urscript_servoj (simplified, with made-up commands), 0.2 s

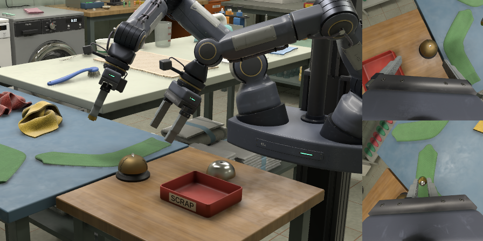R joints 52 34 55 92 -72 51 -103, 568 -397 131, 46 -18 -87, -72 -65 -24, 23. L joints -24 57 25 73 124 -43 33, 570 -171 125, 43 -32 -85, -59 -80 0, 110. Torso joints 449. Camera 1676 624 581, -79 -53 -30, -56 83 2
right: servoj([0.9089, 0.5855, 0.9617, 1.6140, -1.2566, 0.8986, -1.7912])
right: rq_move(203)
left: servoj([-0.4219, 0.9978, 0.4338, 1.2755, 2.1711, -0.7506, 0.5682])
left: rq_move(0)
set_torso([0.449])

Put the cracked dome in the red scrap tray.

right: servoj([0.9097, 0.5856, 0.9623, 1.6136, -1.2558, 0.8982, -1.7921])
right: rq_move(227)
left: servoj([-0.4351, 1.0431, 0.4292, 1.2325, 2.1635, -0.7481, 0.5650])
